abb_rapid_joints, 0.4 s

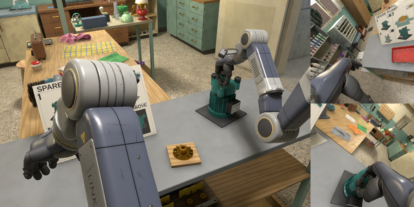R joints 18 27 30 104 -5 -90 -14, 428 -486 194, 1 0 -100, 80 -61 1, 11, tips 15 28 124, 15 64 125, 6 45 62, -10 42 56, -22 42 51. L joints 50 66 -56 107 47 -99 35, 513 240 329, 0 0 -100, -100 -3 0, 96, tips 15 12 123, 21 -106 124, 4 -106 125, -13 -107 122, -28 -104 102. Torso joints 662. Base. Camera 224 432 667, 42 -73 -53, -88 -47 -4
T_ROB_R: MoveAbsJ [18.1,26.8,29.8,104.0,-5.4,-90.3,-14.0], vmax, fine, tool0;
T_ROB_R: g_MoveTo 11.0;
T_ROB_R: Set_thumb [15.3,28.4,123.8];
T_ROB_R: Set_index [15.1,63.7,125.3];
T_ROB_R: Set_middle [6.5,45.2,62.3];
T_ROB_R: Set_ring [-10.3,41.8,56.1];
T_ROB_R: Set_little [-21.9,41.9,51.2];
T_ROB_L: MoveAbsJ [49.8,65.7,-55.6,107.1,46.6,-99.1,34.7], vmax, fine, tool0;
T_ROB_L: g_MoveTo 96.0;
T_ROB_L: Set_thumb [15.1,12.0,123.1];
T_ROB_L: Set_index [21.1,-105.7,124.2];
T_ROB_L: Set_middle [4.0,-106.2,125.3];
T_ROB_L: Set_ring [-12.5,-106.9,121.5];
T_ROB_L: Set_little [-28.1,-104.4,102.2];
Set_torso [662.0];
Set_base [0.0,0.0,0.0];

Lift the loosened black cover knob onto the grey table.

T_ROB_R: MoveAbsJ [17.9,27.4,29.5,104.6,-5.9,-91.5,-13.7], vmax, fine, tool0;
T_ROB_R: g_MoveTo 0.0;
T_ROB_R: Set_thumb [16.5,44.5,119.1];
T_ROB_R: Set_index [18.1,46.8,120.1];
T_ROB_R: Set_middle [6.4,45.3,62.2];
T_ROB_R: Set_ring [-10.6,42.0,55.9];
T_ROB_R: Set_little [-21.3,41.5,51.7];
Set_base [-0.1,0.0,0.0];
